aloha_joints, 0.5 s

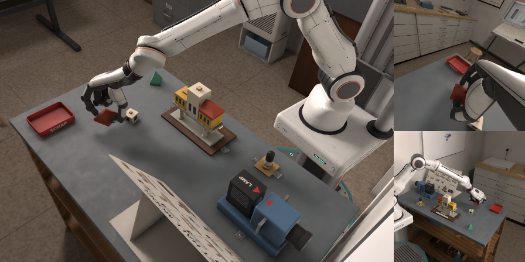R joints 32 33 88 -24 24 43, 715 -388 72, 24 13 -96, 48 -87 0, 29, tips 23 32 158, 23 101 160, 9 63 93, -14 59 83, -31 58 76. Torso joints 429. Camera 964 373 849, -44 -52 -73, -80 60 6
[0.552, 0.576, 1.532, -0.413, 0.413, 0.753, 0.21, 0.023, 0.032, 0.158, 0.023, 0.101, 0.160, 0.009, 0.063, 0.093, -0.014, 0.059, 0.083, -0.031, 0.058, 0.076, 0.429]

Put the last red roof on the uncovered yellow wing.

[0.661, 0.423, 1.673, 0.294, 0.449, -0.227, 0.10, 0.023, 0.041, 0.155, 0.024, 0.094, 0.158, 0.009, 0.063, 0.090, -0.015, 0.061, 0.080, -0.030, 0.059, 0.074, 0.429]
